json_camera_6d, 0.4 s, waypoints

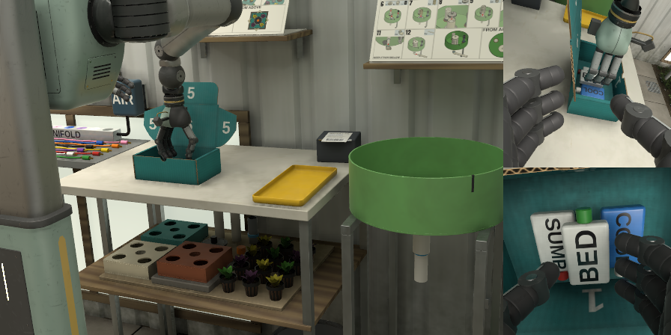R -216 -41 1946, 6 96 27, -89 -7 44, 47, tips 0 -33 145, 23 32 147, 0 32 147, -23 32 147. L -409 -241 2063, 82 45 -37, -43 5 -90, 39, tips 0 29 145, 23 -28 147, 0 -28 147, -23 -28 147. Base. Camera 1371, -6 -96 -28
{"right": {"position": [-0.216, -0.041, 1.946], "rotation": [-0.445, 0.269, -0.854, -0.894, -0.072, 0.442], "gripper": 0.047, "thumb": [0.000, -0.033, 0.145], "index": [0.023, 0.032, 0.147], "middle": [0.000, 0.032, 0.147], "ring": [-0.023, 0.032, 0.147]}, "left": {"position": [-0.409, -0.241, 2.063], "rotation": [0.385, -0.893, -0.233, -0.431, 0.049, -0.901], "gripper": 0.039, "thumb": [0.000, 0.029, 0.145], "index": [0.023, -0.028, 0.147], "middle": [0.000, -0.028, 0.147], "ring": [-0.023, -0.028, 0.147]}, "base": [0.000, 0.000, 0.000]}

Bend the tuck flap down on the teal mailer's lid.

{"right": {"position": [-0.175, -0.099, 1.896], "rotation": [-0.305, 0.351, -0.885, -0.952, -0.083, 0.295], "gripper": 0.051, "thumb": [0.000, -0.035, 0.145], "index": [0.023, 0.033, 0.147], "middle": [0.000, 0.033, 0.147], "ring": [-0.023, 0.033, 0.147]}, "left": {"position": [-0.354, -0.260, 2.071], "rotation": [0.382, -0.895, -0.229, -0.432, 0.046, -0.901], "gripper": 0.039, "thumb": [0.000, 0.029, 0.144], "index": [0.023, -0.027, 0.147], "middle": [0.000, -0.028, 0.147], "ring": [-0.023, -0.028, 0.147]}, "base": [0.000, 0.000, 0.000]}
